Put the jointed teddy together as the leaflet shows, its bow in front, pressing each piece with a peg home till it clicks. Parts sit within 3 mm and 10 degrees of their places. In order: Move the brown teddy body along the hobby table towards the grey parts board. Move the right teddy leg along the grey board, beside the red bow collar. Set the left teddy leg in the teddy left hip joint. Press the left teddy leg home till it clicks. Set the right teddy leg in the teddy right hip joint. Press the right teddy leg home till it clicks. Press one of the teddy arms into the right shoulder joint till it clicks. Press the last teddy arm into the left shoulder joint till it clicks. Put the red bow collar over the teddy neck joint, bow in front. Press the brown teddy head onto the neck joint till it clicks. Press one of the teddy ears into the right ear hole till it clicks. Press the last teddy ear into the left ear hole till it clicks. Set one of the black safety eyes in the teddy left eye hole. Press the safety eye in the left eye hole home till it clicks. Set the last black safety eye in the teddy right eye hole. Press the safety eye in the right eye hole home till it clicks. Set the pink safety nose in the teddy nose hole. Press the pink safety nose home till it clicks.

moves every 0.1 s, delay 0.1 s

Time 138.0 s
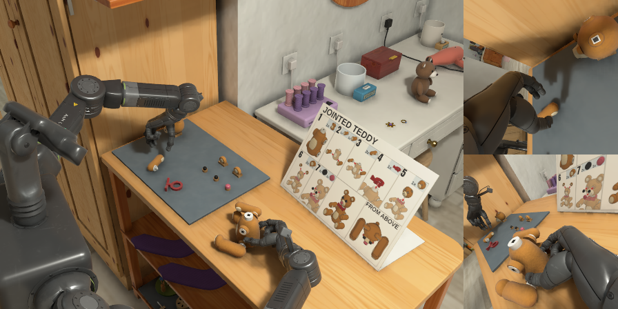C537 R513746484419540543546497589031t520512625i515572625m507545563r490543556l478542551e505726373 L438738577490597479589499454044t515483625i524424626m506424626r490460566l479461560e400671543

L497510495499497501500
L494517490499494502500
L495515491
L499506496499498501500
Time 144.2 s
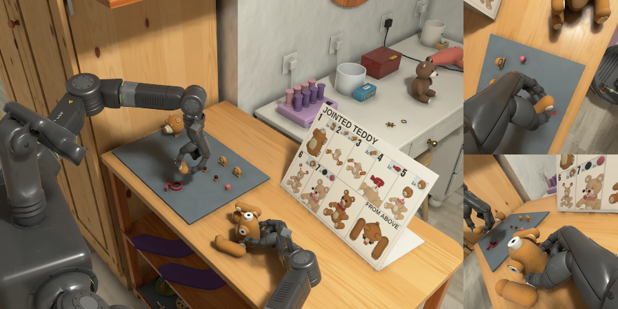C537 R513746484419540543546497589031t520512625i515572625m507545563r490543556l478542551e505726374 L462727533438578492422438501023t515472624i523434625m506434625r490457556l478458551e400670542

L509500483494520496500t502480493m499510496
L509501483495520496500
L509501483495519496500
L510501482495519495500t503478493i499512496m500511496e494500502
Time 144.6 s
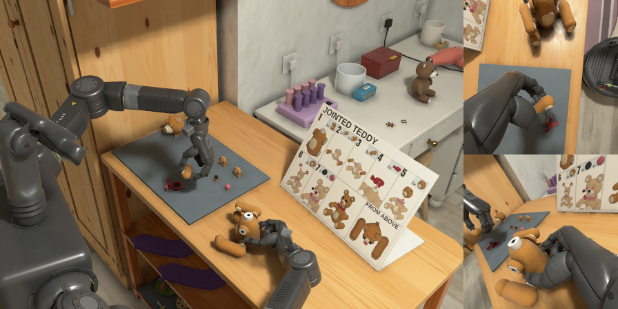C537 R513746484419540543546497589031t520512625i515572625m507545563r490543556l478542551e505726374 L466727526442581503422444528022t515472624i523434625m506434625r490457556l478458551e403671542

L510501482494520495500t503476492
L509500482494520495500i499513496
L509501482494519495500i499512496
L509501481495519495500
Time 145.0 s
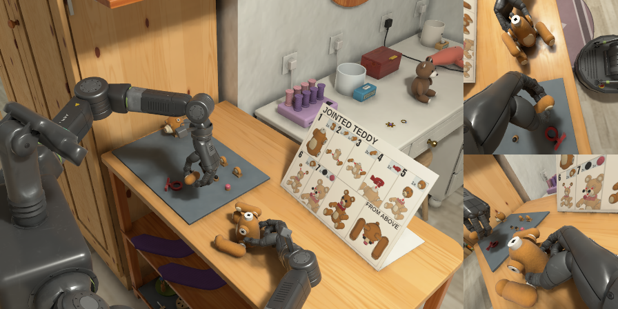C537 R513746484419540543546497589031t520512625i515572625m507545563r490543556l478542551e505727374 L469727519450586511430452553022t515472624i524435625m507434625r490457556l478458551e406672541

L509502481495519494500
L509502481495519494500t502477493i498511497
L508502481495519494500
L509502481495519494500
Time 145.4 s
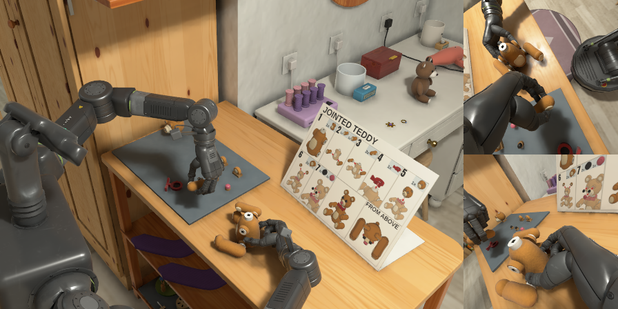C537 R513746484419540543546497589031t520512625i515572625m507545563r490543556l478542551e505726374 L472727511462591518443462573022t515472624i524435625m507434625r490457556l478458551e409675540

L509503481494519494500t502479493m499510496e496503502
Rt500521497 L509502480494519494500t502480494i499510497e496503502
L508503479495519493500t502481494m499509496
L508504479495519493500t502482494
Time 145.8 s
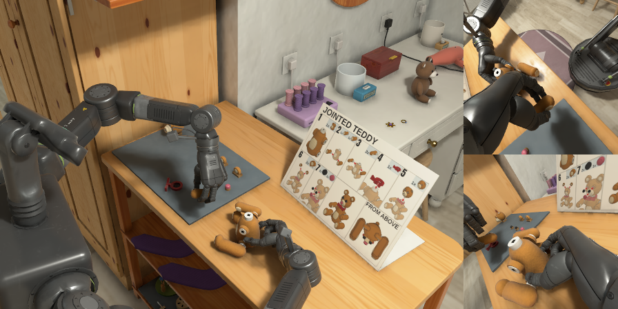C537 R513746484419540543546497589031t520512625i515572625m507545563r490543556l478542551e505726374 L476728503475595519462472588023t515472624i524434625m506434625r490457556l478458551e412676539

L509504480494519493500
L509504479494519493500
L509504479494519492500t502478493i498511497m500510497
L509504478494519492500t502476492i498512496m500511496
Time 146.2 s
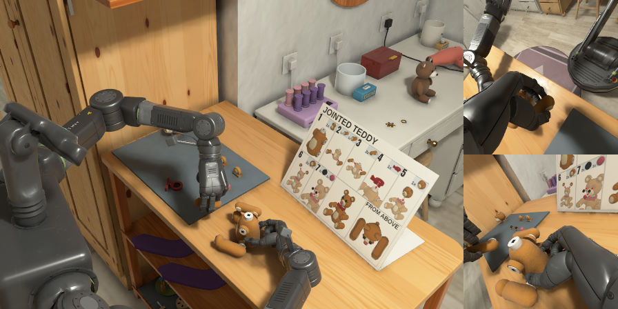C537 R513746484419540543546497589031t520512625i515572625m507545563r490543556l478542551e505726374 L479729495490598516485482597023t515472624i524435625m506435625r490457556l478458551e416680538

L510505477494518493500t502475491
L510506477494518493500e500506500
L510506477494518492500t502476492
L510506477494518491500
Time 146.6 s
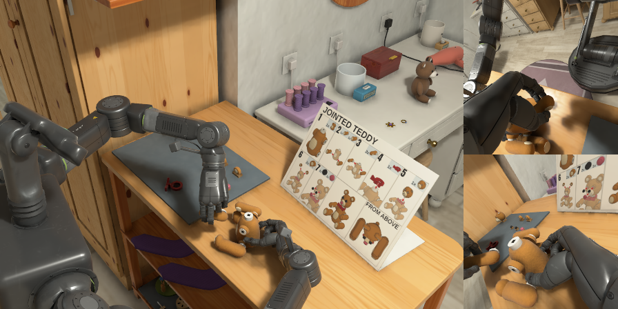C537 R513746484419540543546497589031t520512625i515572625m507545563r490543556l478542551e505726374 L483731486504600509508491599022t515472624i523435625m507434625r490457556l478458551e421683535

L511507476493518492500
L512508476493518492500t502478493i499511497
L514509478493517492500t502479493m499510496
L516509483493516492500
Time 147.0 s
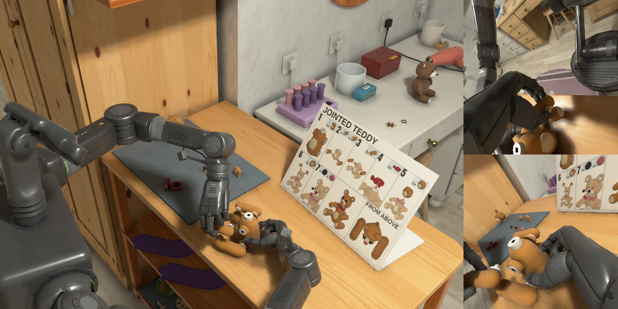C537 R513746484419540543546497589031t520512625i515572625m507545563r490543556l478542551e505726374 L487734475517599497532498595022t515472624i524435625m507434625r490457556l478458551e426689531

L516508492494513494500t502480494i499510497
L515507503495510496500
L512504507497506497500
L507503505
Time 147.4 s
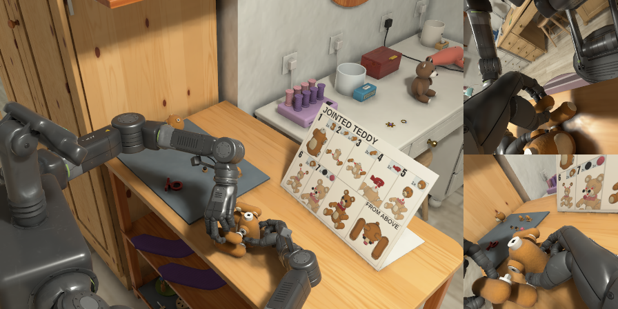C537 R513746484419540543546497589031t520512625i515572625m507545563r490543556l478542551e505726374 L493736475522597487546501589023t515472624i524435625m506435625r490457556l478458551e430693528

L504502501
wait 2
L502502501
L502502502499500500500e488498510
L502502503e488498510
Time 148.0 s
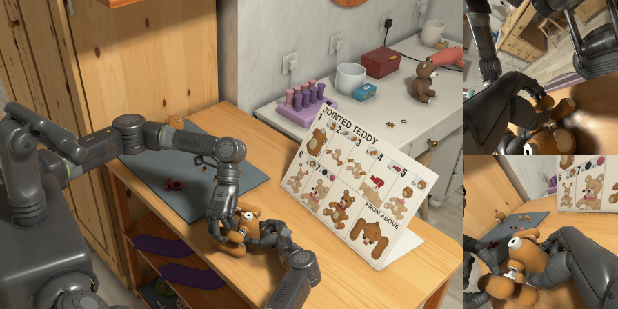C537 R513746484419540543546497589031t520512625i515572625m507545563r490543556l478542551e505726374 L493736475523596487546501589023t515472624i524435625m506435625r490457556l478458551e430693528

L503502503e489498509
L504502503
L505502504
L505501504
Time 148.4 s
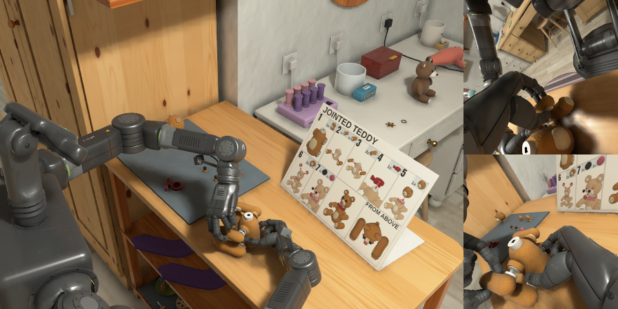C537 R513746484419540543546497589031t520512625i515572625m507545563r490543556l478542551e505726374 L493736476523596486546502589023t515472624i524435625m506435625r490457556l478458551e430693528

L504501504
hold
hold
hold
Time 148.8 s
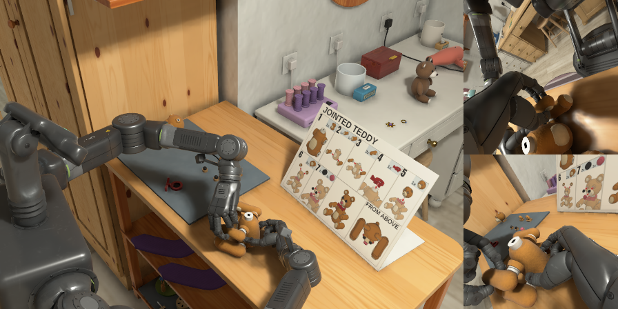C537 R513746484419540544546497589031t520512625i515572625m507545563r490543556l478542551e505726374 L494736477523596486546502589022t515471624i524435625m506435625r490457556l478458551e430693528

Lt504470488i498516495m499515494l500500501
Lt505463483i497519493m499518492
Lt505461482i497521492m499520491
hold
Lt505463483l500500499
Lt505464484i497520493m499519492
Lt504465485i497519493m499518492
Lt504467487i497518494m500517493l501500500
R500506498 L505502502t504469487m500516493
R498508496 L507502504t504469488i498517494
R497509494 L508502506t504471488
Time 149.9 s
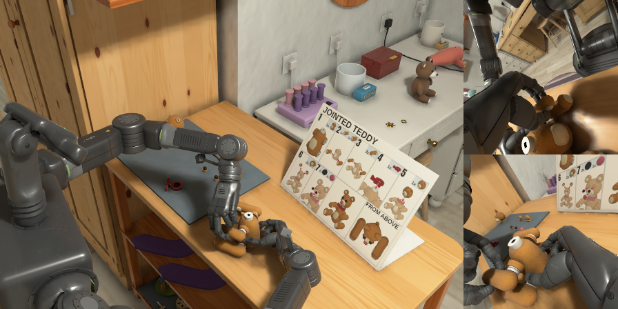C537 R513746483420540544547496588030t521513625i515573625m507545563r490543556l478542551e504727373 L494736478523596486547502588022t515471624i524434625m506434625r490457556l478458551e430693528

R495509494t498517498i502479495 L509502507500499500500t503472489
R494509494 L510503508
R493509494 L511503509t503472489i497521493m499520492
R493510494t498515497i504470493 L511504509t504471487i496522492m499522491
